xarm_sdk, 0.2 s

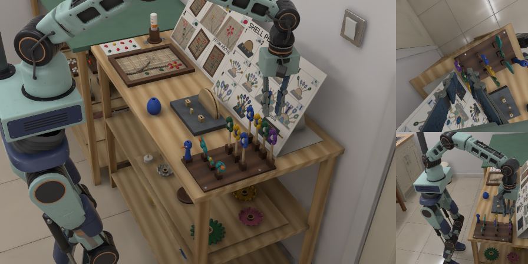R 578 -317 219, -1 -1 -100, -97 25 1, 24. Base. Camera -171 -1305 1066, 37 70 -61, 89 -45 2
arm.set_servo_cartesian([578.2, -317.5, 218.8, 179.7, -0.6, -104.6])
arm.set_gripper_position(147)
base.move(0.0, 0.0, 0.0)

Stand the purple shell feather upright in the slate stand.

arm.set_servo_cartesian([587.0, -318.8, 198.8, 180.1, -0.4, -96.1])
base.move(-0.1, 0.0, 0.0)
